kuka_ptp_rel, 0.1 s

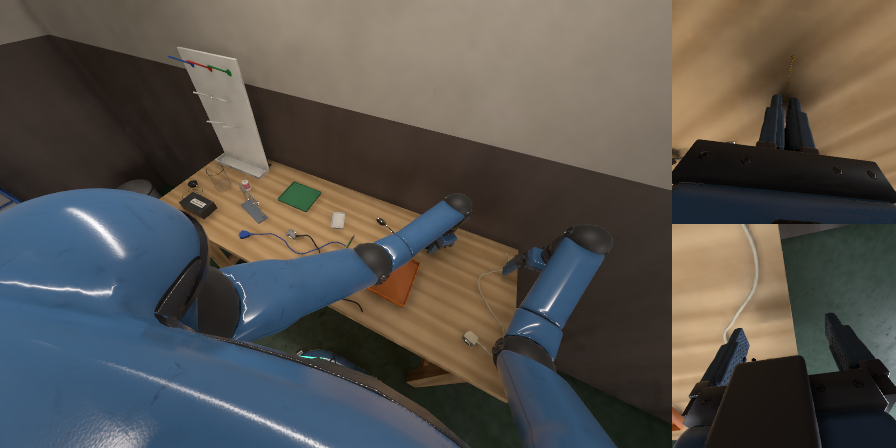R joints 13 36 78 -1 -110 -14, 629 -348 60, 7 -3 -100, 1 -100 3, 94. L joints -27 49 46 0 -96 159, 628 -69 19, 0 0 -100, -74 -67 0, 8. Torso joints 594. Base. Camera 97 35 713, 54 28 -79, 47 -88 0

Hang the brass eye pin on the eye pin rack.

R: PTP_REL {A1 -0.01, A2 0.07, A3 -0.19, A4 0.00, A5 0.09, A6 0.01}
L: PTP_REL {A1 0.08, A2 0.20, A3 -1.29, A4 0.01, A5 1.06, A6 -0.08}
L: GRIP(9.0)
